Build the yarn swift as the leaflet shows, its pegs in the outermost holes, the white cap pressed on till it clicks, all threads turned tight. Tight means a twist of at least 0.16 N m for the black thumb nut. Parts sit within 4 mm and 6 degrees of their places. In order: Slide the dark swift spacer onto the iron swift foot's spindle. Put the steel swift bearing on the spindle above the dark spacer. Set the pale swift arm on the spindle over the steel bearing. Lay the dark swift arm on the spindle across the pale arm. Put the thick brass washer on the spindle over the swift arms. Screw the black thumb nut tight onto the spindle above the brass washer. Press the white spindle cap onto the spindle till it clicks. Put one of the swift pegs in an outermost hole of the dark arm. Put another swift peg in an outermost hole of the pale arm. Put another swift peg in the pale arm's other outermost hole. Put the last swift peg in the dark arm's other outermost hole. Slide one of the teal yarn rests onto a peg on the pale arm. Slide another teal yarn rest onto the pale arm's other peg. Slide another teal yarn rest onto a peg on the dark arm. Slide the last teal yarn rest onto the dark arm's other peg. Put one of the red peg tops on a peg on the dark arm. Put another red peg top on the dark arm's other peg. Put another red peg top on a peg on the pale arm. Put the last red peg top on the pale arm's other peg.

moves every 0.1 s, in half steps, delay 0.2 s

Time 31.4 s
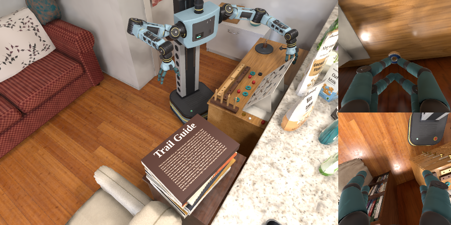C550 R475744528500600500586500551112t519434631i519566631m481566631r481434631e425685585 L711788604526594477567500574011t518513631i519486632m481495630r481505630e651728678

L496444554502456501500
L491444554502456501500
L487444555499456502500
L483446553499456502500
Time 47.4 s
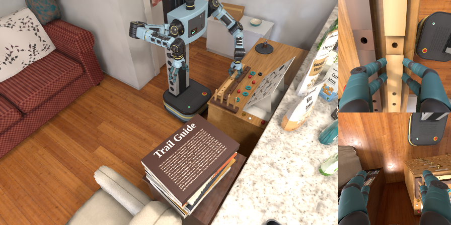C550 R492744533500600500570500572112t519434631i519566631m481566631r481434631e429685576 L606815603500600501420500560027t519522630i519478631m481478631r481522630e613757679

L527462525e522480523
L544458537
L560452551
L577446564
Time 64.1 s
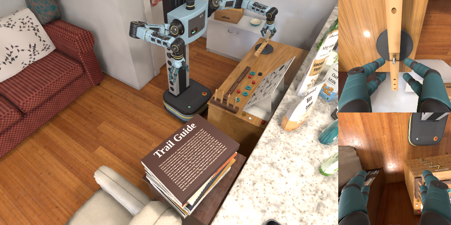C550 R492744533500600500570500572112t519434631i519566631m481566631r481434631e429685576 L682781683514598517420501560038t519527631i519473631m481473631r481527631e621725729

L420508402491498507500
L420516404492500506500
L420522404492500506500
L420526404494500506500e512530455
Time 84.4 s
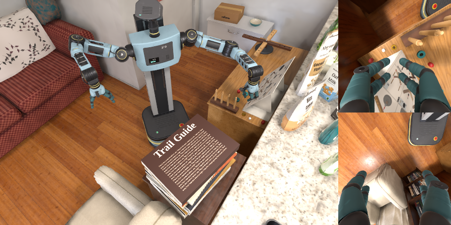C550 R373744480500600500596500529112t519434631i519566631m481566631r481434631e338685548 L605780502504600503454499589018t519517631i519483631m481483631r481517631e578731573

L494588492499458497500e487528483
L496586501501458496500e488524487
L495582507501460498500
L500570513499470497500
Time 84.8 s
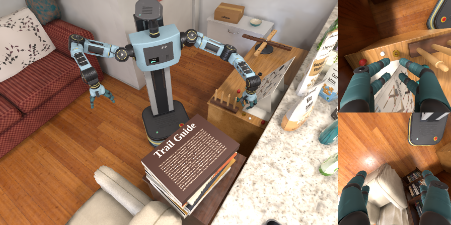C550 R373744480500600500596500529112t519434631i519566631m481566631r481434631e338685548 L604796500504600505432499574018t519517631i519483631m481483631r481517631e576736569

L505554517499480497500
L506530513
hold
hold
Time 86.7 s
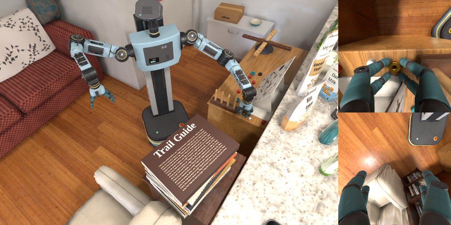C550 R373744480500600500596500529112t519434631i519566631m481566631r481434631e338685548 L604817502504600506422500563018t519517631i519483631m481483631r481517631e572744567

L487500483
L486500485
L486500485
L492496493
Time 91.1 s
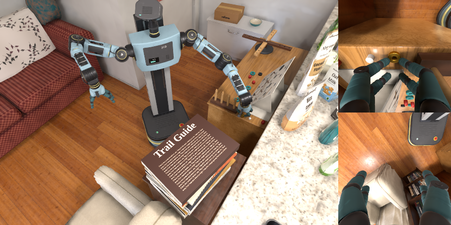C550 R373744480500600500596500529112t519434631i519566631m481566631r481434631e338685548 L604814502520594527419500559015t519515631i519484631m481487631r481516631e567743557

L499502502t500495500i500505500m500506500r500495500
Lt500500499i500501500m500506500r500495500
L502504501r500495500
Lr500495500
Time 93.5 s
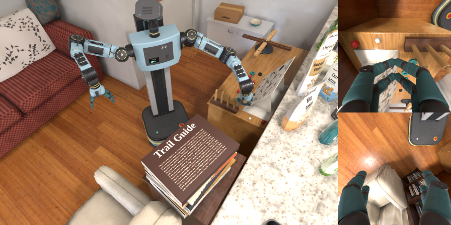C550 R373744480500600500596500529112t519434631i519566631m481566631r481434631e338685548 L601783506520594526420501559000t519506629i519494629m481496631r481507631e576734567

Lt500498499i500503499m500505497r500494497
Lt500492496i500512494m500514493r500485493
L499500502500500500500t500487493i500520489m500522487r500478487
L499498502t500491496i500515493m500517491r500482491
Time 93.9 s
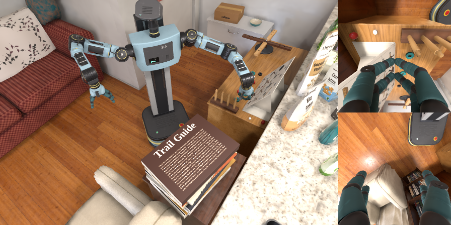C550 R373744480500600500596500529112t519434631i519566631m481566631r481434631e338685548 L601780509520594527419500559000t519506631i519494631m481494632r481506632e577733570

Lt500498499i500504498m500506497r500494497
Lt500499499i500503498m500505497r500495497
Lt500499499i500503498
hold
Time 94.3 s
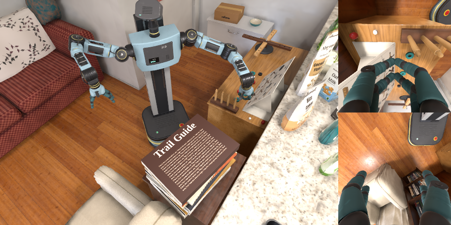C550 R373744480500600500596500529112t519434631i519566631m481566631r481434631e338685548 L601780509520594527419500559000t519506630i519494631m481494632r481506631e577733570

Li500503499r500495498
Lm500505498
L491492495495500502500t500503500i500498500m500499499r500501499
L481480483489500507500t500517502i500483502m500483501r500516501
L468466470480500514500t500529501i500471501m500470500r500530500
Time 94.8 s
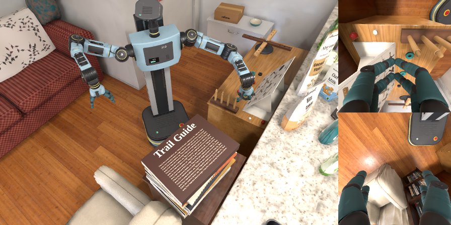C550 R373744480500600500596500529112t519434631i519566631m481566631r481434631e339685548 L601780509519595526419500559000t519508630i519493630m481493631r481507631e577733570

L457454459474500518500t500527500i500471500m500470500r500530500
L450450450469500521500t500516499i500481499
L444452442468500525500i500491499m500491499r500509499
L442462435465500526500
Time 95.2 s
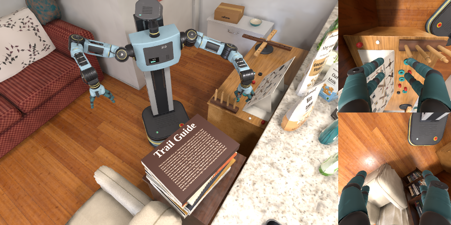C550 R373744480500600500596500529112t519434631i519566631m481566631r481434631e339685548 L594773501510599512420501559057t519537631i519465632m481464632r481536632e577732569

L443474429465500526500
L441486426465500526500
L443492422465500526500m500501500
L445498423466500524500t500499500i500501500r500499500
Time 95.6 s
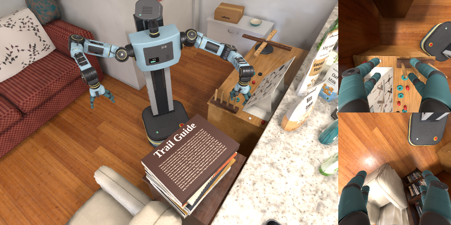C550 R373744480500600500596500529112t519434631i519566631m481566631r481434631e338685548 L583767488494599492420500559061t519539631i519461631m481461631r481539631e575734566

L446500426467500522500
L454500437470500519500
L463500449475500517500
L475500468483500511500
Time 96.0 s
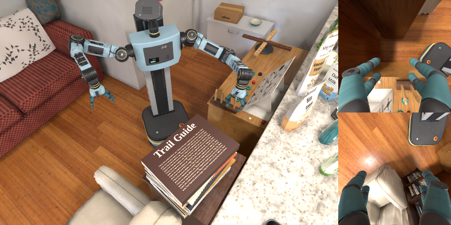C550 R373744480500600500596500529112t519434631i519566631m481566631r481434631e338685548 L572767474480594473420500560060t519538631i519462631m481461631r481538631e572738562

hold
hold
hold
L499500502
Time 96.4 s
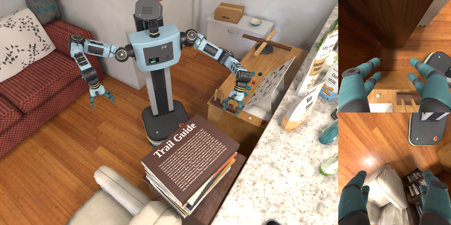C550 R373744480500600500596500529112t519434631i519566631m481566631r481434631e338685548 L569767470475591466420500560060t519538631i519462631m481462631r481538631e571739561

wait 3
Lt500501500i500499500
Lt500506501i500494501m500495501r500505501
Lt500515502i500485502m500485502r500515502
Lt500522501i500477501m500477501r500523501
Lt500521499i500478499m500478499r500522499
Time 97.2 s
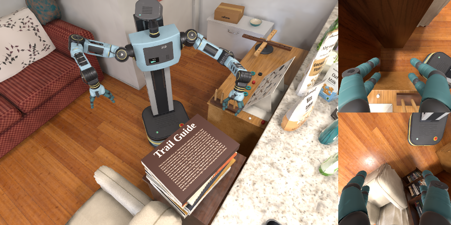C550 R373744480500600500596500529112t519434631i519566631m481566631r481434631e338685548 L569767470475591466420500560073t519545632i519456632m481456633r481544632e571739561

Lr500515498
Lm500493498
hold
hold
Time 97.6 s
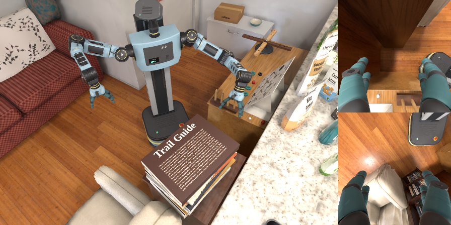C550 R373744480500600500596500529112t519434631i519566631m481566631r481434631e338685548 L569767470475591466420500560112t519566631i519435632m481435632r481565632e571739561

hold
L501500504497502501500
L504502508494508500500
L509506516490516499500e500514517
L517510525485524495500e498526525
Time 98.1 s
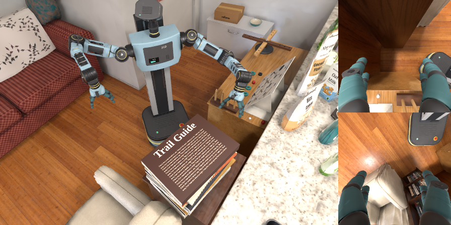C550 R373744480500600500596500529112t519434631i519566631m481566631r481434631e338685548 L569767470474590465421501561112t519566631i519434632m481434631r481566631e572740562

L528512535480530491500e494538534
L538516548475536487500e492544546
L554518562473540482500e490548558
L570518578470542472500e489546568
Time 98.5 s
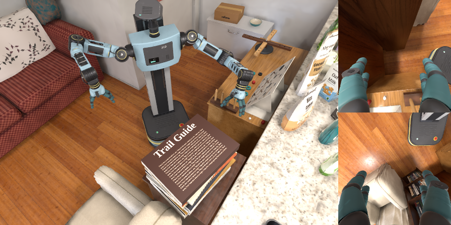C550 R373744480500600500596500529112t519434631i519566631m481566631r481434631e338685548 L573769476472587460433512573112t519566631i519434632m481434631r481566631e571746568

L587518597470542464500e486544580
L600514618472542454500e484538592
L610510639477540445500e483530600
L616500656485540435500e482518604
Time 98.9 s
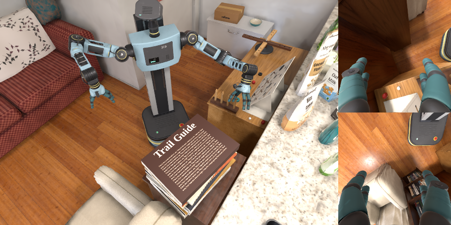C550 R373744480500600500596500529112t519434631i519566631m481566631r481434631e338685548 L589772491477583449460539583112t519566631i519434632m481434631r481566631e569754583

L616486669494540428500e481506606
L611470677504540423500e481492606
L602456679514540420500e483480602
L589442674524540421500e483470596
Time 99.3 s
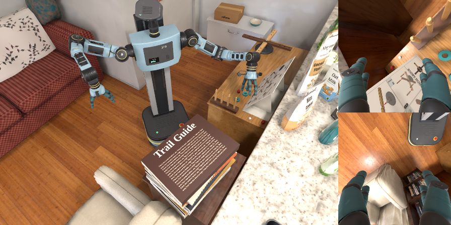C550 R373744480500600500596500529112t519434631i519566631m481566631r481434631e338685548 L611771520499584445502555584112t519566631i519434632m481434631r481566631e565756603

L574430662531538426500e484464586
L557422643535534432500e486460576
L544422620534530440500e487460566
L532428596533526450500e490462552
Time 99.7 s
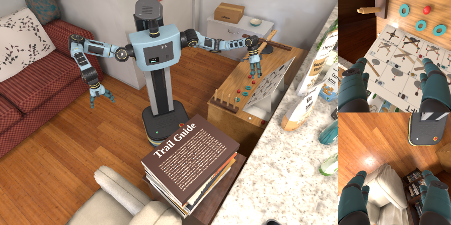C550 R373744480500600500596500529112t519434631i519566631m481566631r481434631e338685548 L626759549526585454544532584112t519566631i519434631m481434631r481566631e562751619

L521440573529520461500e493468538
L514456550522514474500e495476526
L507476528514508486500
L502490511
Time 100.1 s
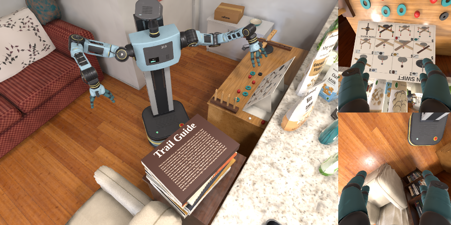C550 R373744480500600500596500529112t519434631i519566631m481566631r481434631e338685548 L632748564543582463561504579112t519566631i519434631m481434631r481566631e561745627

hold
L500498500501500498500
hold
hold
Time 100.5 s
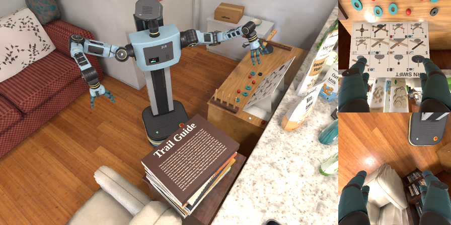C550 R373744480500600500596500529112t519434631i519566631m481566631r481434631e338685548 L632746566545582464562500578112t519566631i519434631m481434631r481566631e561745627

B501499499
L499500502 B506495495
B514488489
B522480482
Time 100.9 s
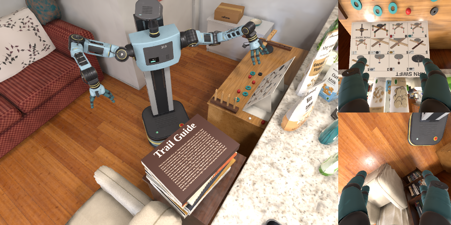C550 R373744480500600499596500528112t519434631i519566631m481566631r481434631e338685547 L632747564545582464563500578112t519566631i519434631m481434631r481566631e560745626

B530473476
B536467471
B541463466
B545459463
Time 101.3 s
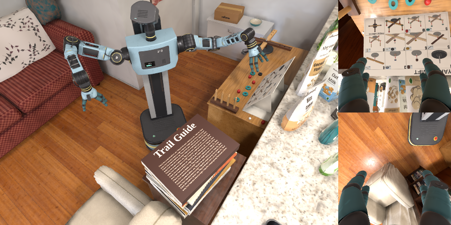C550 R358744470500600500598500522112t519434631i519566631m481566631r481434631e328685540 L622746536542582461568500573112t519566631i519434631m481434631r481566631e555745603

B547456461
B548455460
B548456460
B547457461
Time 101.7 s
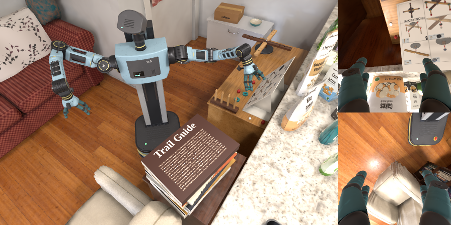C550 R332744457500600500599500510112t519434631i519566631m481566631r481434631e311685531 L602747492537582457576500565112t519566631i519434631m481434631r481566631e544745566

B544460464
B539464468
B534469472
B527475477
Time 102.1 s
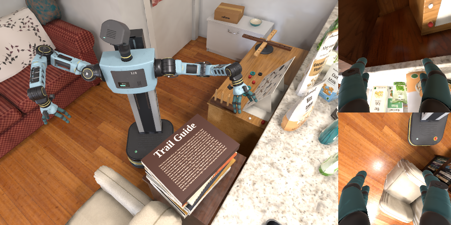C550 R306744448500600500600500499112t519434631i519566631m481566631r481434631e293685523 L579746452533582453583499556112t519566631i519434631m481434631r481566631e529745533

B520482483
B512490490
hold
hold
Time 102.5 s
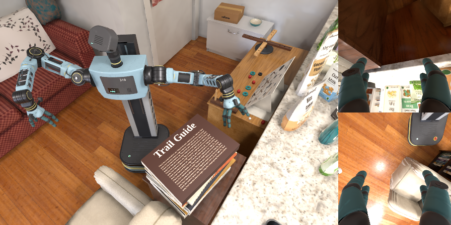C550 R293745445500600500600500494112t519434631i519566631m481566631r481434631e285685521 L565746434530582451586499552112t519566631i519434631m481434631r481566631e521745518

hold
hold
hold
L496498499
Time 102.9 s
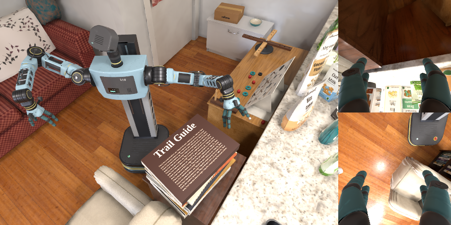C550 R294744445500600500600500494112t519434631i519566631m481566631r481434631e285685521 L566747435530582451586500552112t519566631i519434631m481434631r481566631e521745518

hold
hold
hold
hold
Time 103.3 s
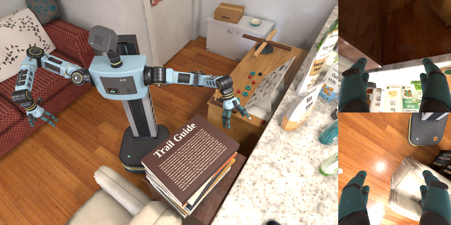C550 R294744445500600500600500494112t519434631i519566631m481566631r481434631e285685521 L566746435530582451586500552112t519566631i519434631m481434631r481566631e521745518

hold
R499502502 L499502502
R499506502e500508500 L499506502e500508500
R499514502e500516500 L499514502e500514500
R500522500e500524500 L500522500e501524498
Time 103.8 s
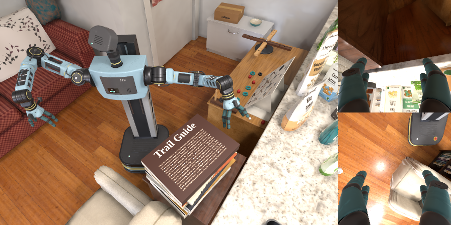C550 R294745445500600500600500494112t519434631i519566631m481566631r481434631e285685521 L566747435530582451586500552112t519566631i519434631m481434631r481566631e521745518

R500530500e500530500 L500528500e501530498
R500538500e500538500 L500536500e500538500
R499544502e500544500 L499544502e500544500
R499550502e500548500 L499550502e499550502
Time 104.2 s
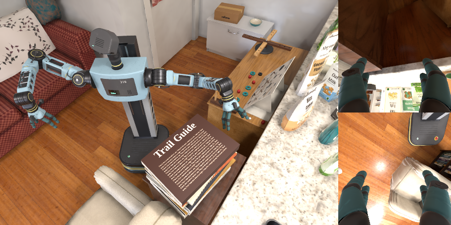C550 R294750445500600500600500494112t519434631i519566631m481566631r481434631e285690521 L566752435530582451586500552112t519566631i519434631m481434631r481566631e521750518

R499558502e500552500 L499556502e497554503
R499562502e498552499 L499560502e497554503
R499556502e500550500 L499556502e497552503
R499548502e500548500 L499548502e500548500
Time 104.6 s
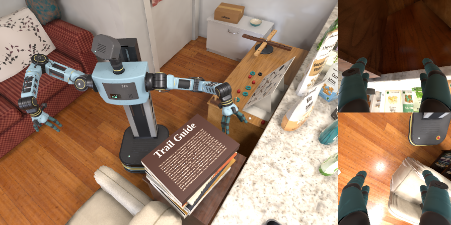C550 R294760445500600500600500493112t519434631i519566631m481566631r481434631e285700521 L566762435530582451586500552112t519566631i519434631m481434631r481566631e520760518

R499546502e500548500 L499546502e500548500
R500546500e500548500 L500546500e500548500
R500548500e500548500 L500548500e500548500
R500548500e500548500 L500546500e501548498
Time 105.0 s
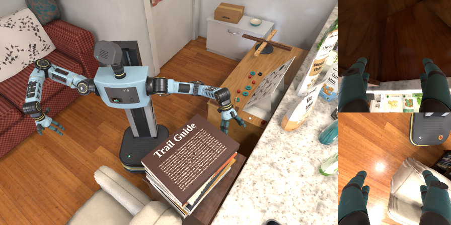C550 R294769445500600500600500494112t519434631i519566631m481566631r481434631e285708521 L566771435530582451586500552112t519566631i519434631m481434631r481566631e520769518

R499548502e500548500 L499548502e500548500
R499548502e500548500 L499546502e500548500
R499546502e500548500 L499546502e500548500
R500546500e500548500 L499544502e500546500
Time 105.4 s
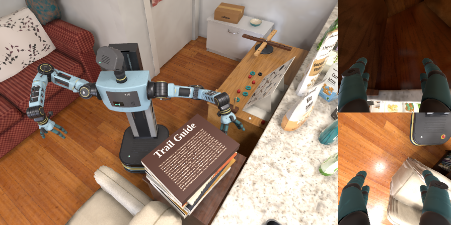C550 R294778445500600500600500494112t519434631i519566631m481566631r481434631e285717521 L566780435530582451586500552112t519566631i519434631m481434631r481566631e520777518

R500544500e500548500 L500544500e500546500
R499546502e500546500 L500546500e500546500
R499546502e500546500 L500546500e500546500
R499548502e500546500 L499546502e500546500
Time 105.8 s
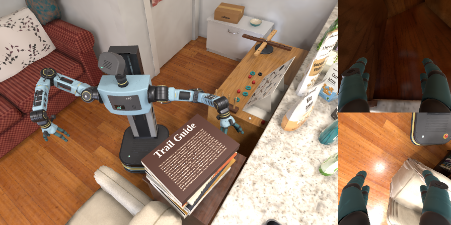C550 R294786445500600500600500494112t519434631i519566631m481566631r481434631e285726521 L566789435530582451586500552112t519566631i519434631m481434631r481566631e520786518

R500546500e500546500 L499546502e500548500
R500546500e500548500 L499546502e500548500
R500546500e500548500 L500546500e500548500
R499548502e500548500 L500546500e500548500
